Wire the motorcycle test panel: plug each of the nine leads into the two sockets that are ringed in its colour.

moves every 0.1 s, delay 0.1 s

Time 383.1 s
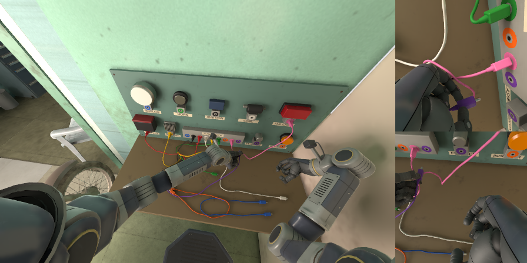C550 R583643311438574475526550582025t517520606i516575607m506544574r490540566l479539559e565631252 L557664349592521532526404489001t518466608i518443610m506455562r490457556l478458550e453624287

L500501509t504471477i508530474
L499499503t503474481i507528478m500499499r500499499l500499500
Lt502478485i506525483m500499498r500499498l500499499
Lt501482488i504521486
Lt501483490i504519488r500500499
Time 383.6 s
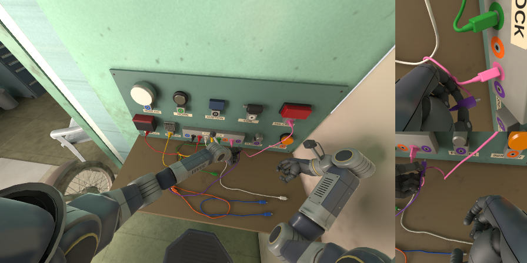C550 R583644311438574475526550582025t517520606i516575607m506544574r490540566l479539559e566631252 L558665355592520535525404490002t518466608i518443610m506454561r490456555l477458550e456623289

Li504519487m500500501r500500501l501500501
hold
R498499500 L498499499
R497499500
hold
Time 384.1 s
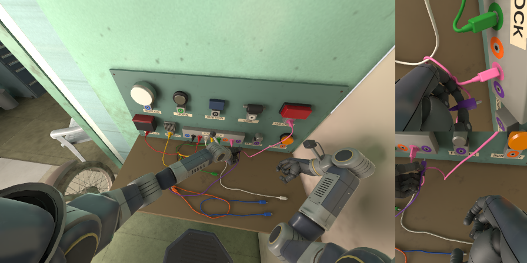C550 R583644311438574475526550582025t517520606i516575607m506544574r490540566l479539559e565631252 L558665355592520535525404489002t517467608i519444610m506454562r490456555l478458550e456623288

hold
hold
hold
hold
hold
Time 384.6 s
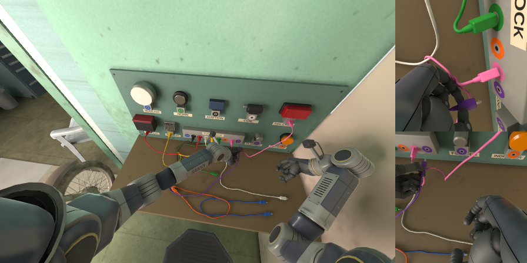C550 R583643311438574475526550582025t517520606i516575607m506544574r490540566l479539559e565631252 L558665355592520535525404489003t517467608i519444610m506454562r490456555l478458550e455623288

hold
hold
hold
hold
hold
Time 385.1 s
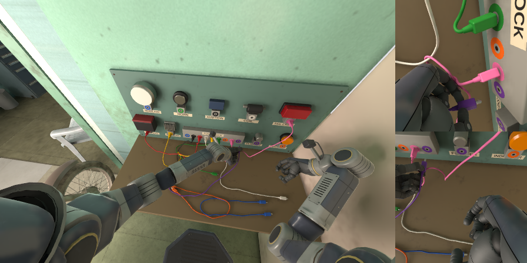C550 R583643311438574475526550582025t517520606i516575607m506544574r490540566l479539559e565631252 L558665355592520535525404489003t517467608i519444610m506454562r490456555l478458550e455623288

hold
hold
hold
hold
hold
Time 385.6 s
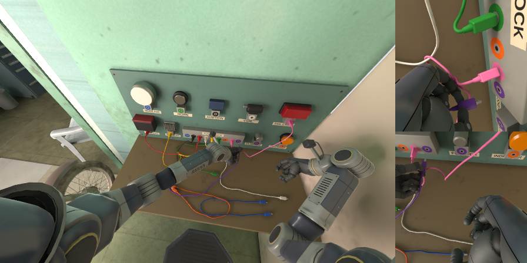C550 R583643311438574475526550582025t517520606i516575607m506544574r490540566l479539559e565631252 L558665355592520535525404489003t517467608i519444610m506454562r490456555l478458550e455623288

L499499505497498501500
L499499511494497501500
L500498515491497501500
L501498516491497501500
L501498514494498501500t502480488i504520486m500501501r500501500
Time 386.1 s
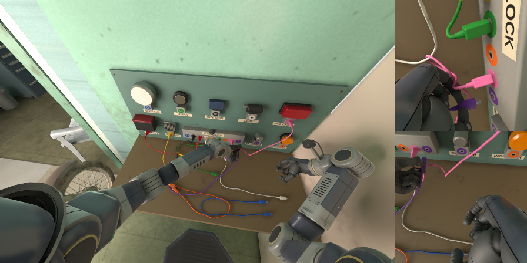C550 R583643311438574475526550582025t517520606i516575607m506544574r490540566l479539559e565631252 L558665359590524536526403498003t517467608i519444610m506454562r490456555l478458550e458620292

L501499509497499501500
R499499498 L500499506498499500500
L499498504498499500500t502482489i504519487
Lt503479487i505521484
Lt504476485i505524482
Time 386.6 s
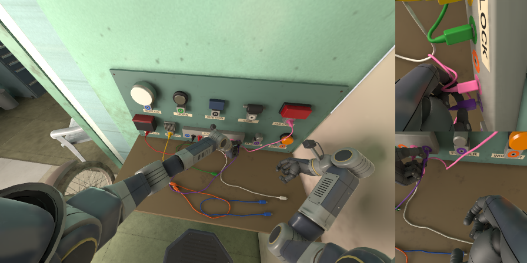C550 R583643311438574475526550582025t517520606i516575607m506544574r490540566l479539559e565631252 L558665364589528537527404507002t516467608i519444610m506455563r490457556l478458550e462616297

Lt505474482i507526479
Lt505471479i507528475
Lt506469476i508530472
Lt506468475i508531471
hold
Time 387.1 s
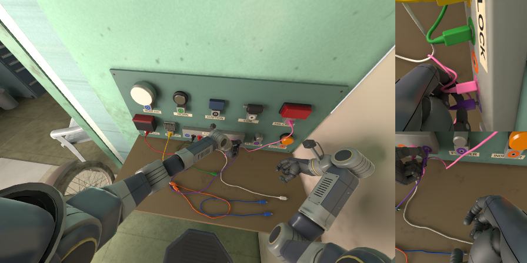C550 R583643311438574475526550582025t517520606i516575607m506544574r490540566l479539559e565631252 L558665364589528537527404507002t516466607i518443610m506455563r490457556l478458550e463615297

Li508532470
L499499500
L499499501499500500500
L499499504496500500500
L499499507495499501500
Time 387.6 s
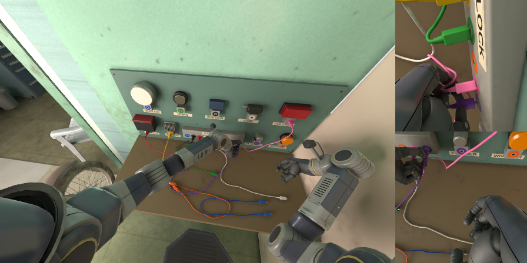C550 R583643311438574475526550582025t517520606i516575607m506544574r490540566l479539559e565631252 L558665364589528537527404507001t515464607i518442611m506455563r490457556l478458550e463615297

L500499510496499501500
L500499512
L499500512499499500500
L498500510t510472478
hold
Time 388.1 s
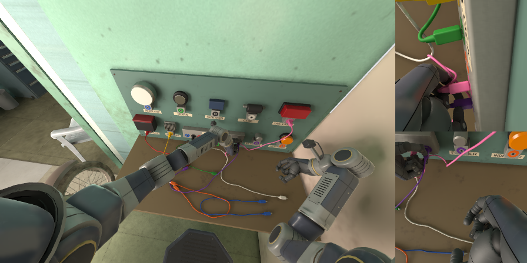C550 R583643312438574475526550583025t517520606i516575607m506544574r490540566l479539559e566631253 L559665368588531536528405513000t512463605i518441611m506455563r490457556l478458550e466612301

L498500507
L498500505
L498500504
hold
hold
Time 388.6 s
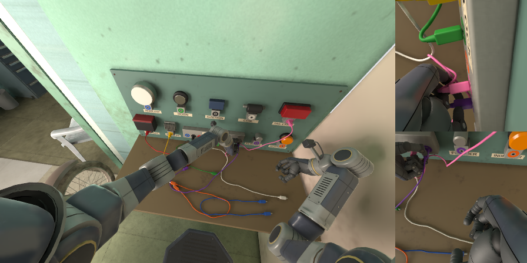C550 R583643312438574475526550582025t517520606i516575607m506544574r490540566l479539559e566631253 L559665367588531536528405514000t512463606i518441611m506455563r490457556l478458550e466612300

L499500500
hold
hold
hold
hold
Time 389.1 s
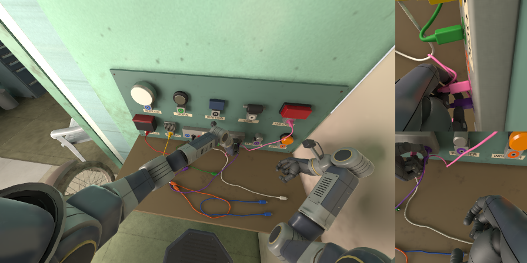C550 R583643311438574475526550582025t517520606i516575607m506544574r490540566l479539559e566631252 L559665367588531536528405514000t513463606i518441611m506455563r490457556l478458550e466612300

L499499499
hold
hold
hold
L499499499
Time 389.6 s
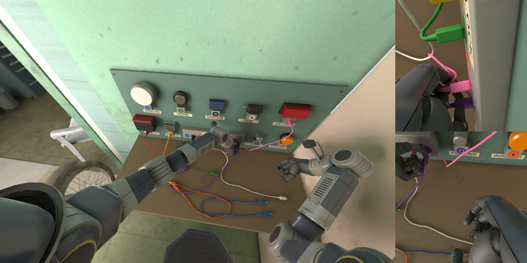C550 R583643311438574475526550582025t517520606i516575607m506544574r490540566l479539559e565631252 L559665366588531537528405514000t514463606i518441611m506455563r490457556l478458550e466613299

hold
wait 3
Lt507475481i507531473m500500501r500500501l501501501
Lt505487492i504518486m500501504r500502503
Lt503507500i499495495m500500507r500501505l501503505
Lt502516502i498485497m500501509r500502505l501502508
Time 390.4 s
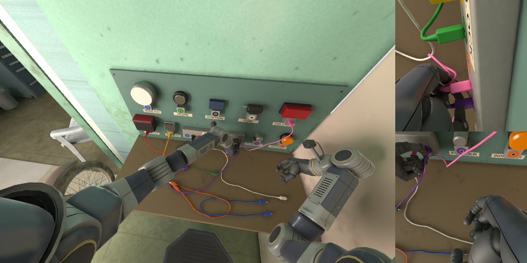C550 R583643311438574475526550582025t517520606i516575607m506544574r490540566l479539559e565631252 L559665366588531537528405514000t514464606i518441610m506456565r490458558l479459551e465613299

Lt502518501i498482498m500502506r500501504
Lt500514502m500500507
Lt500505499i500496500r500500503l500500502
Lm499499504r500500503
L498500500t500499499r500500504
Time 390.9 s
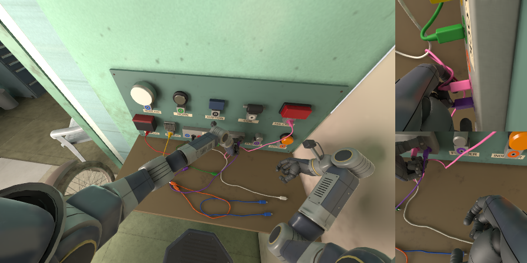C550 R583643311438574475526550582025t517520606i516575607m506544574r490540566l479539559e565631252 L559664366588531536528405514026t517482607i516424607m507456576r490459563l479461559e466613299

L496501501i500501500r500500503
L494501499m500500499
L491501492r499500500
L488499483m500500498r500500499
L484496476501502502500
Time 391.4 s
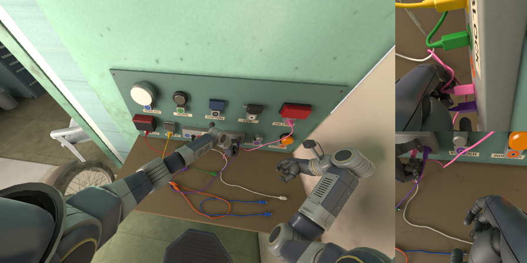C550 R583644311438574475526550582025t517520606i516575607m506544574r490540566l479539559e565631252 L556665364588531536528405514025t517481606i517426607m506456576r490460567l479461560e463614298

L482492470503504505500
L481488465506505508500m500500499
L482484462508508512500e482511486
L482481460510511517500e486506491
L481480459512512520500e490504494
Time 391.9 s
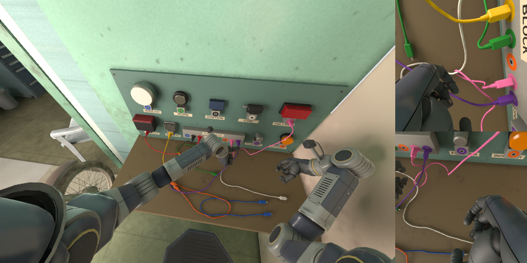C550 R583643311438574475526550582025t517520606i516575607m506544574r490540566l479539559e565631252 L547660347586541531543410501025t517481606i517426607m506456575r490460566l479461560e453623289

L479482460513513521500
L475485463513513521500
L469488466513513520500
L463493471512513519500e482507485
L458498476512513518500e477508479
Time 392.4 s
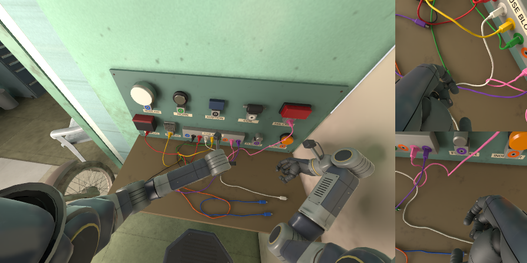C550 R583644311438574475526550582025t517520606i516575607m506544574r490540566l479539559e565631252 L533652327572565525569435468025t517481606i517426607m506456574r490460566l479461560e447626284

L458501482511512516500e476509474
L465504488508510512500e481509469
L471506492506508510500e488510462
L473506494506507509500e489507463
L473506496506507509500
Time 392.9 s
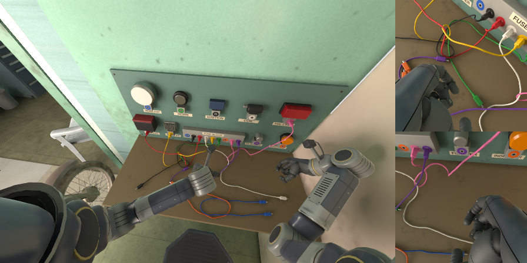C550 R583643311438574475526550582025t517520606i516575607m506544574r490540566l479539559e566631252 L514654320560577524574459446025t517481606i517426607m506456574r490460566l479461560e436631268

L470508498507508510500
L466512499507508511500
L462518501507507511500
L458523504508507511500
L458527507508506510500
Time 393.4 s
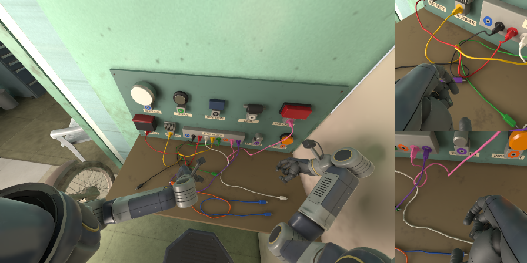C550 R583644311438574475526550582025t517520606i516575607m506544574r490540566l479539559e566631252 L495661320548583527571482432025t517481606i517426607m506456574r490460566l479461560e418624269

L461529510507504509500
L467529511506503507500
L472526511506502506500
L480519509505501505500
L487512506503501503500
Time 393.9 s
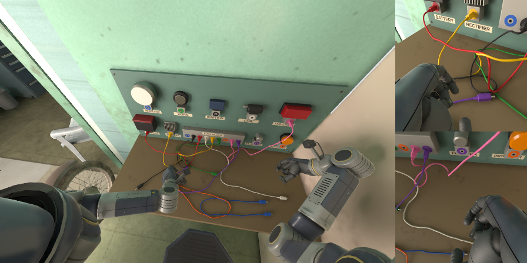C550 R583643311438574475526550582025t517520606i516575607m506544574r490540566l479539559e566631252 L477676326538586535567501426025t517481606i517426607m506456574r490460566l479461560e403613273

L494506502
L498502500
hold
hold
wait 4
L501499499
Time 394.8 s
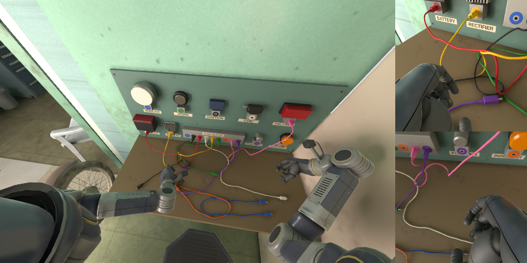C550 R583643311438574475526550582025t517520606i516575607m506544574r490540566l479539559e566631252 L474679328537586536567503426025t517481606i517426607m506456574r490460566l479461560e402612273

hold
hold
hold
L500504503t500496500i500505500
L501508507
L503512511
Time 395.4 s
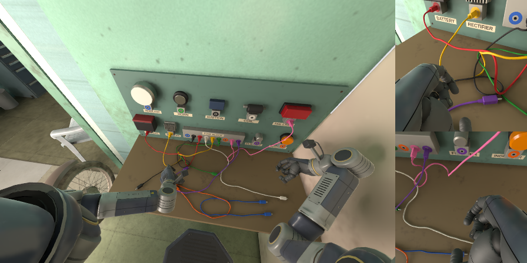C550 R583643311438574475526550582025t517520606i516575607m506544574r490540566l479539559e566631252 L475679328537586536567503426024t517480606i517427607m506456574r490460566l479461560e402612273

L504515514500501500500t500498500i500505500
L505515515e511506507
L505514513t500497500i500504500e511506506
L505512507i500502500e510506503
L504509503t501497500
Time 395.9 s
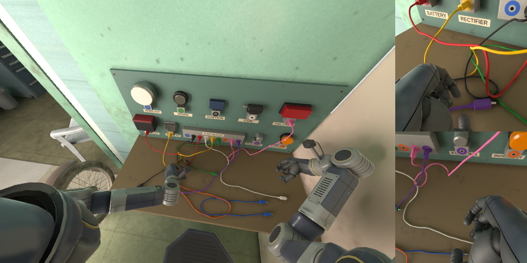C550 R583643311438574475526550582025t517520606i516575607m506544574r490540566l479539559e566631252 L477687336537586536566503425016t517476606i517433608m506456574r490460566l479461560e407615275

L505505502t500499499i500502499
L506502503t501493498i502508497m501500498r500500498l500500498
L507501504t501488496i503514494m501500497r500500497l500500497
L507500503t501487495i502514493m500500497l501500497
L505499502t500504502i498493503m500500502r500500502l500500502
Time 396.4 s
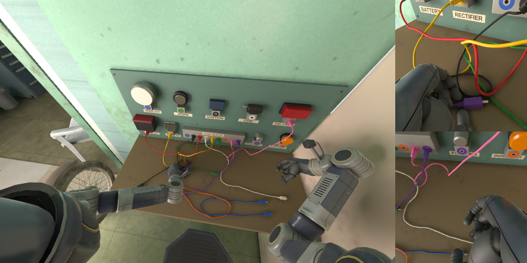C550 R583643311438574475526550582025t517520606i516575607m506544574r490540566l479539559e566631252 L480690338537586536566503425004t518468604i519441605m506456572r490460564l479461558e411618276

L504499502t500506503i498491504m500500502r500500502l500500502
L502500501501500500500t500507503i498489504
Li499496501m500500501r500500501l500500501
hold
Li500502500
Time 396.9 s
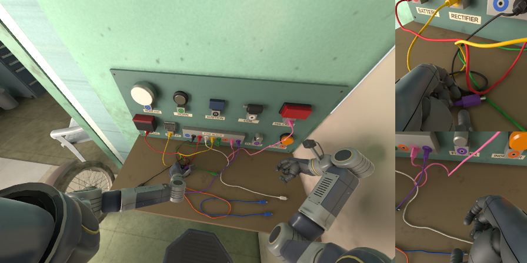C550 R583643311438574475526550582025t517520606i516575607m506544574r490540566l479539559e566631252 L482690339537585536566503425011t518471606i517433608m507456574r490460565l479461559e413619276

L500500499500500501500
L501500499498501503500t498503501
L502500500496501504500
L503500502496501504500
L504501503497501504500
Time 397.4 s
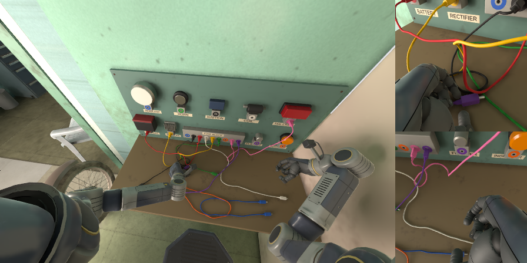C550 R583643311438574475526550582025t517520606i516575607m506544574r490540566l479539559e566631252 L482690339534588533565503424011t517472606i517435608m507457574r490460566l479461560e414619277

L504501504
L503501503
Lt500501501
hold
L500501500t501500501
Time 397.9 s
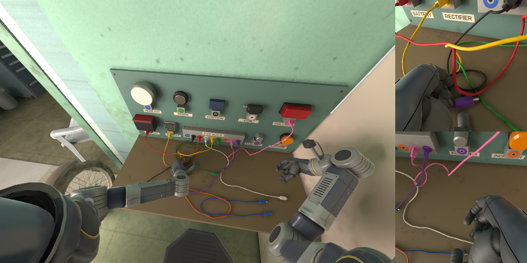C550 R583643311438574475526550582025t517520606i516575607m506544574r490540566l479539559e566631252 L483690341532590531565503424012t517473606i517435608m507457574r490460566l479461560e416620278

hold
Lt501497501i501505500
L499501499t501495500
Lt500495500i501506499
L498501499i501506500
Lt499498500i500506500
Lt499498500i500505500
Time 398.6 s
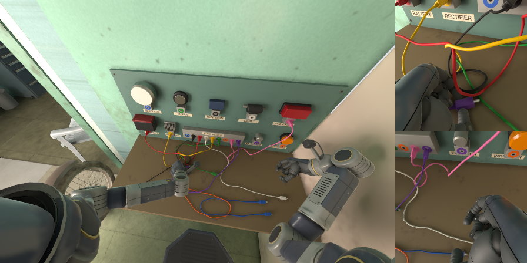C550 R583643311438574475526550582025t517520606i516575607m506544574r490540566l479539559e566631252 L483690341532590531565503424004t518468606i518441608m507457574r490460566l479461560e416620278

Lt500495498i501506496r500500499l500500499
Lt501483491i504517488m500500497r500500497l500500498
Lt503473482i506526479l501500497
Lt504470479i507528476m500500497r500500497
Lm500500497r500500497l501499497
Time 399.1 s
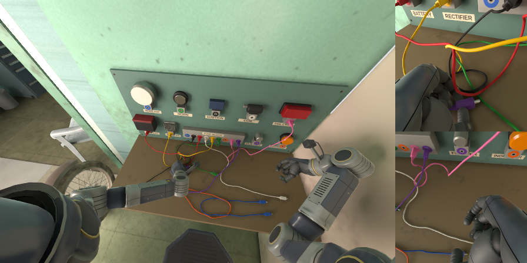C550 R583643311438574475526550582025t517520606i516575607m506544574r490540566l479539559e566631252 L483690341531590531565504424002t518467606i519443609m507456572r490460564l479461557e416620278

Lt503470478m500500497
Li507529475m500500497r500500497l500500498
R500499500 Lt503470477m500500497r500500497l500500498
R503496503501500498500 L498500499
R506491507503501496500 L496499497i507530474m500500497r499499497l500499498
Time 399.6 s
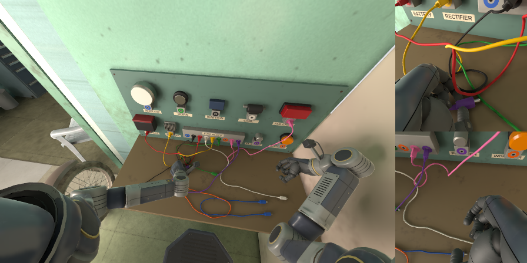C550 R583643312438574475527550582025t517520606i516575607m506544574r490540566l479539559e566631252 L483690341531590531564504424001t519466607i519442609m507456567r491460559l479460554e416620278

R511483512505501492500 L492496494
R515475517506500488500 L487493491t503472478i507529475m500500497l500499498
R519468522508500485500 L481489488500500499500t503475482i506527479m500500497r500499498l500499498
R522464525510501484500 L476486484499499498500t502479486i505524483r500499497e474484495
R522461525510502484500 L471482483499497496500t501483489i504520487m500499498l500499498e469479493
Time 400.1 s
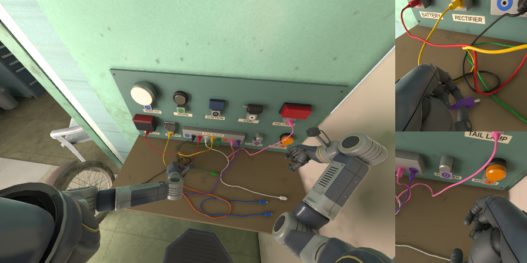C550 R592632321454588485536534587025t517520606i516575607m506544574r490540566l479539559e570628259 L476686336532590531565503424001t519465607i518442610m507456563r490459556l478459551e410617276

R520459524510502484500 L468477483498496494500r500499499
R519458522510502483500 L467471484496495492500t502480486i505522484m500498500r500498500
R518457519510501483500 L468466485495494490500t502477484i505524482m500499500l500500501
R517455517510502484500 L471461486495494490500t502474482i506526479m500500501e467463480
R516454516510502485500 L475457487495494490500t503472479i507528476e471460482
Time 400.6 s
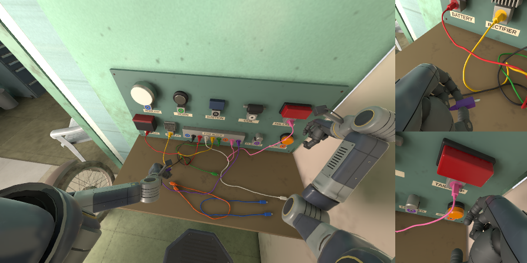C550 R604609335483599503544505589025t517520606i516575607m506544574r490540566l479539559e578620270 L460671328542586529571489431002t519466607i518443610m507455562r490457555l478458550e391602268

R514453514510502485500 L482454489494496491500t503470476i507530473e475458486
R512452512510502484500 L487453491493497492500e480458489
R511451510510503484500 L492456492494498493500i508530473e485460493
R509450508510503485500 L495462493495499494500
R507450506510502485500 L497473495496499496500
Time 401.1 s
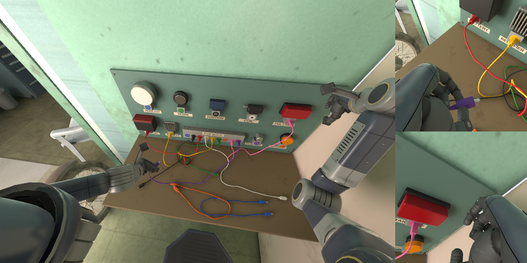C550 R612583343513597522546475585025t517520606i516575607m506544574r490540566l479539559e585611279 L452647323553582523572470438001t519465607i518442610m507455563r490456555l478458551e379580260

R506449504510502485500 L499483497498499498500
R504449502510503485500 L500491498499500499500t502473479i507528476
R502449500510503485500 Lt502477484i506525481m500499498r499499499l500499499
R500449498510502485500 Lt501481487i505522484r499499498l500499498
R499449497510502485500 Lt500485490i504518488r500500499l500500499
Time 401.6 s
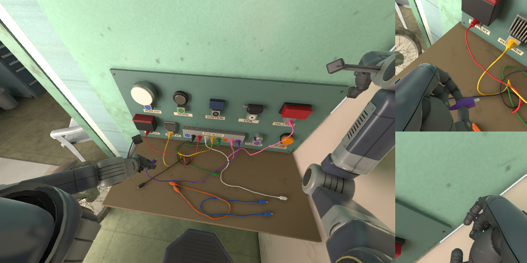C550 R616555346540584537538448576025t517520606i516575607m506544574r490540566l479539559e590600286 L452640322555581521572466439002t519465607i518443610m507455562r490456555l477457550e377572258

R497449495510503485500 Ll501501500
R495451493510503486500e508479506 Lm500500501r500500501l501501501
R494456492509503487500
R495463492507502489500
R496473494505501492500
